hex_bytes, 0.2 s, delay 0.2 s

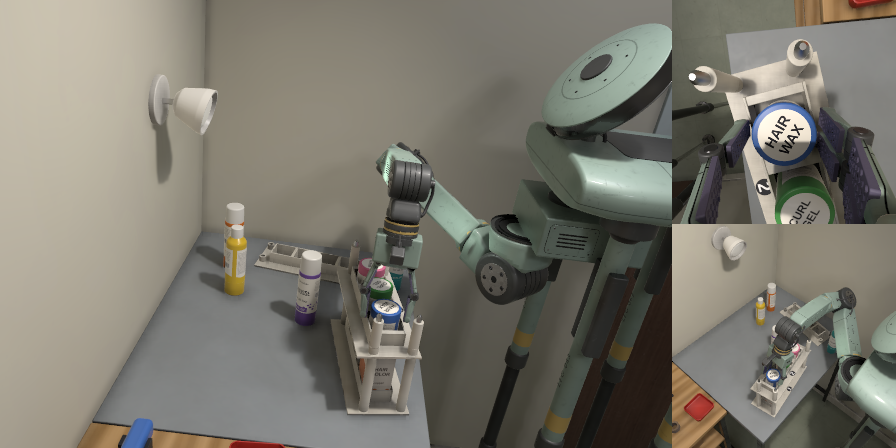R 165 609 933, -4 98 -21, -99 -1 15, 68. Base. Camera 800, 5 43 90, 99 -11 0

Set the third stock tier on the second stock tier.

75C83E5F78468226D24D5800800800
